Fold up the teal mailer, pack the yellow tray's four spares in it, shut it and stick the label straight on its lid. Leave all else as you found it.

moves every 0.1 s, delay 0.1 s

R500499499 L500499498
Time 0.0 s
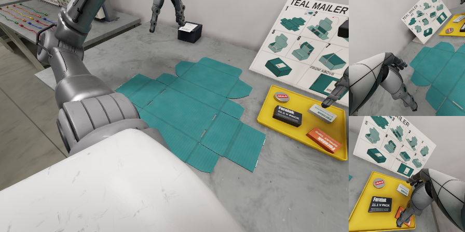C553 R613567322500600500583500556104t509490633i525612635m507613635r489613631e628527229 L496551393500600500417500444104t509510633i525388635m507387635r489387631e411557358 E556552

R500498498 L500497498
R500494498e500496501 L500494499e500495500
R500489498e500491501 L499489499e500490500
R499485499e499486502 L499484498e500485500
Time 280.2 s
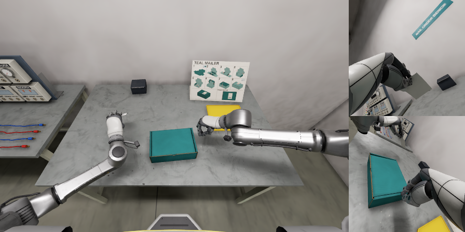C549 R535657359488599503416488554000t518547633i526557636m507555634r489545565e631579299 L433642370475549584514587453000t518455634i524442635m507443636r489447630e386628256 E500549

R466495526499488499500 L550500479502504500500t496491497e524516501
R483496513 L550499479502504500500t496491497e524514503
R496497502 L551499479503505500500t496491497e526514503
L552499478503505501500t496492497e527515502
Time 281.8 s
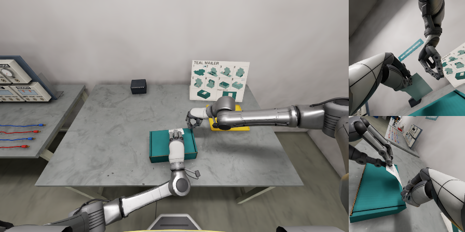C549 R526656366489599500411490545000t518547633i526557636m507555634r489545565e621573311 L505648347491540591504592460000t518455634i524442635m507443636r489447630e429645258 E500549

Lt496491497
Lt496491497
Lt496492497
Lt496492497
Lt496491497
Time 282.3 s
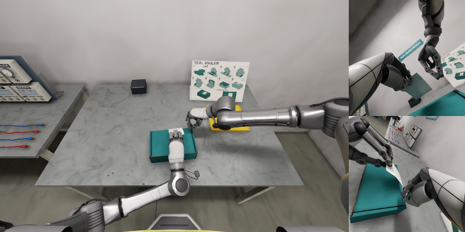C549 R526656366489599500411490545000t518547633i526557636m507555634r489545565e621573311 L505648347491540591503592460000t518455634i524442635m507443636r489447630e429645258 E500549

Lt496491497m499503499
Lt496491497
Lt496492497
L499500499t496492497m500504498
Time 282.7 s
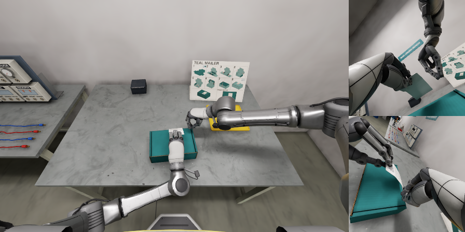C549 R526656366489599500411490545000t518547633i526557636m507555634r489545565e621573311 L505648347491540591503592460000t518455634i524442635m506443636r489447630e429645259 E500549

R496501499 L499506500t496492497
R493504499500499500500 L499512500500499500500t496492497
R491505499 L499516500500498500500t496492497
R492505499 L499516500t496491497
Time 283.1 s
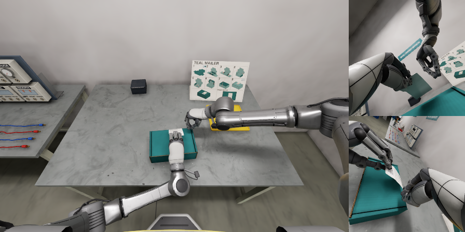C549 R524657366488599500411490544000t518547633i526557636m507555634r489545565e619574312 L505652347490540591504592460000t518455634i524442635m507443636r489447630e430645258 E500549

R492505499500500500500 L499515497t496491497
R492505499 L499515494t496491497
R491504499500499500500 L499515492499500499500t496492497
R492505499 L500514491498500499500t496492497
